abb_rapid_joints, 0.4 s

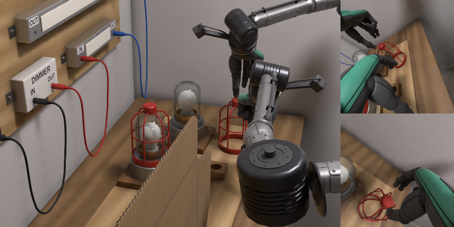R joints 108 54 -106 103 71 -110 133, 479 -325 183, 0 0 -100, 2 -100 0, 48, tips 15 15 125, 24 78 125, 6 79 125, -10 40 66, -21 40 60. L joints 83 20 -84 106 71 -56 15, 387 -145 155, 2 -5 -100, -31 95 -6, 96, tips 15 12 123, 23 -106 124, 7 -106 125, -10 -41 67, -21 -39 60. Torso joints 309. Base. Camera 247 929 736, 28 -85 -45, -95 -31 -1
T_ROB_R: MoveAbsJ [107.6,54.1,-105.9,103.0,70.6,-110.3,133.1], vmax, fine, tool0;
T_ROB_R: g_MoveTo 48.4;
T_ROB_R: Set_thumb [14.9,15.0,124.6];
T_ROB_R: Set_index [23.8,78.3,125.4];
T_ROB_R: Set_middle [6.1,78.6,125.2];
T_ROB_R: Set_ring [-9.9,40.2,66.4];
T_ROB_R: Set_little [-21.5,39.6,59.8];
T_ROB_L: MoveAbsJ [82.5,19.9,-83.6,105.9,70.5,-56.2,15.4], vmax, fine, tool0;
T_ROB_L: g_MoveTo 96.0;
T_ROB_L: Set_thumb [15.1,12.3,123.0];
T_ROB_L: Set_index [23.2,-105.6,124.3];
T_ROB_L: Set_middle [6.6,-106.0,125.0];
T_ROB_L: Set_ring [-10.4,-40.6,66.6];
T_ROB_L: Set_little [-21.1,-38.6,60.4];
Set_torso [308.8];
Set_base [0.0,0.0,0.0];

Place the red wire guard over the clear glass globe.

T_ROB_R: MoveAbsJ [105.9,53.6,-106.3,102.5,70.0,-109.2,133.8], vmax, fine, tool0;
T_ROB_R: g_MoveTo 48.5;
T_ROB_R: Set_thumb [14.9,14.8,124.4];
T_ROB_R: Set_index [23.8,78.1,125.4];
T_ROB_R: Set_middle [6.1,78.3,125.5];
T_ROB_R: Set_ring [-10.2,40.5,65.7];
T_ROB_R: Set_little [-21.2,39.6,59.3];
T_ROB_L: Set_thumb [15.1,12.0,123.1];
T_ROB_L: Set_index [22.6,-105.7,124.2];
T_ROB_L: Set_middle [6.5,-105.4,125.7];
T_ROB_L: Set_ring [-10.4,-40.7,66.6];
T_ROB_L: Set_little [-20.6,-38.4,60.9];
